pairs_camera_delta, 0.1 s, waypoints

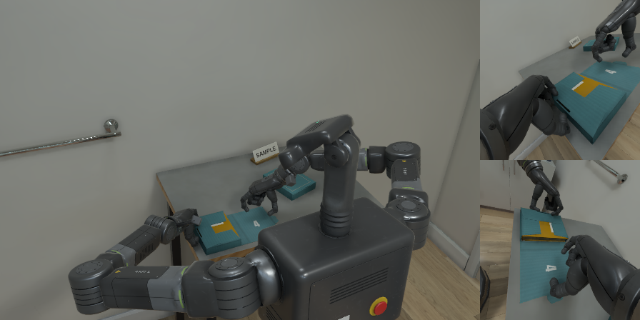R 59 170 1627, -11 91 39, -98 -16 10, 39, tips 15 10 115, 15 84 116, 6 43 74, -10 40 66, -21 39 59. L -130 229 1577, 40 61 68, 0 74 -67, 26, tips 16 -18 107, 16 -75 107, 6 -44 75, -10 -40 66, -21 -39 59. Base. Camera 1073, 3 -84 -55

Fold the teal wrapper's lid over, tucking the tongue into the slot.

R: position x=+33 y=+5 z=+17 rotation rx=+6.5 ry=-19.8 rz=-12.2 grip=+1 thumb thumb_x=+0 thumb_y=+0 thumb_z=+0 index index_x=+0 index_y=+1 index_z=+0 middle middle_x=+0 middle_y=+0 middle_z=+0 ring ring_x=+0 ring_y=+0 ring_z=+1 little little_x=+0 little_y=+1 little_z=-1 | L: position x=+1 y=+9 z=+3 rotation rx=-0.8 ry=+0.0 rz=-0.1 grip=+3 thumb thumb_x=+0 thumb_y=+0 thumb_z=+0 index index_x=-2 index_y=-6 index_z=+5 middle middle_x=+0 middle_y=+0 middle_z=-1 ring ring_x=+1 ring_y=+0 ring_z=+0 little little_x=+0 little_y=+0 little_z=+0 | base forward=+0 left=+0 turn_left=+0.0
